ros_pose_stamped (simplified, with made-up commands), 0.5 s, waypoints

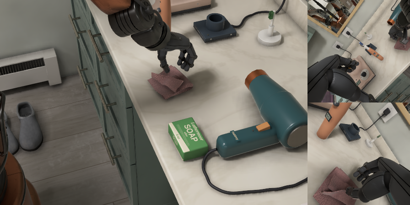R 602 -131 872, 3 2 -100, 98 22 3, 25, tips 13 20 105, 17 58 105, 3 58 105, -11 58 102. L 425 64 1111, 0 0 -100, -100 0 0, 81, tips 13 10 103, 18 -89 104, 3 -89 105, -11 -90 102. Camera 283 -931 1587, 23 68 -70, 94 -33 -1
right_pose: {position: {x: 0.6018, y: -0.1306, z: 0.8719}, orientation: {x: 0.626, y: 0.780, z: 0.017, w: 0.007}}
right_gripper: {position: 0.0247}
right_thumb: {thumb_x: 0.0125, thumb_y: 0.0204, thumb_z: 0.1045}
right_index: {index_x: 0.0174, index_y: 0.0576, index_z: 0.1053}
right_middle: {middle_x: 0.0032, middle_y: 0.0577, middle_z: 0.1052}
right_ring: {ring_x: -0.0107, ring_y: 0.0580, ring_z: 0.1024}
left_pose: {position: {x: 0.4246, y: 0.0643, z: 1.1112}, orientation: {x: 0.707, y: -0.707, z: 0.000, w: 0.000}}
left_gripper: {position: 0.0806}
left_thumb: {thumb_x: 0.0126, thumb_y: 0.0103, thumb_z: 0.1033}
left_index: {index_x: 0.0178, index_y: -0.0890, index_z: 0.1043}
left_middle: {middle_x: 0.0034, middle_y: -0.0895, middle_z: 0.1053}
left_ring: {ring_x: -0.0106, ring_y: -0.0901, ring_z: 0.1021}

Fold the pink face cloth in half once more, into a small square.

right_pose: {position: {x: 0.6078, y: -0.1320, z: 0.8787}, orientation: {x: 0.627, y: 0.779, z: 0.000, w: -0.002}}
right_gripper: {position: 0.0251}
right_thumb: {thumb_x: 0.0127, thumb_y: 0.0203, thumb_z: 0.1045}
right_index: {index_x: 0.0174, index_y: 0.0574, index_z: 0.1052}
right_middle: {middle_x: 0.0038, middle_y: 0.0577, middle_z: 0.1052}
left_pose: {position: {x: 0.4245, y: 0.0640, z: 1.1112}, orientation: {x: 0.707, y: -0.707, z: 0.000, w: 0.000}}
